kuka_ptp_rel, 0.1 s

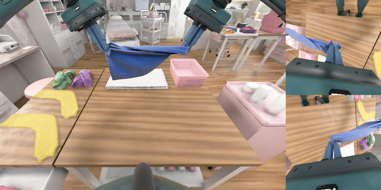R joints 109 34 -77 72 -59 103 -132, 496 -138 1159, -8 42 -90, 0 91 42, 5. L joints 109 30 -79 66 126 -106 47, 491 127 1162, -19 -43 -88, 0 90 -44, 3. Torso joints 341. Base. Head 0 40. Camera 114 0 1279, 77 0 -64, 0 -100 0

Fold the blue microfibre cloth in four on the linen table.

R: PTP_REL {A1 0.05, A2 0.11, A3 0.04, A4 0.23, A5 0.04, A6 -0.02, A7 0.13}
R: GRIP(0.0)
L: PTP_REL {A1 0.09, A2 0.21, A3 0.08, A4 0.37, A5 0.09, A6 0.00, A7 0.22}
L: GRIP(0.0)
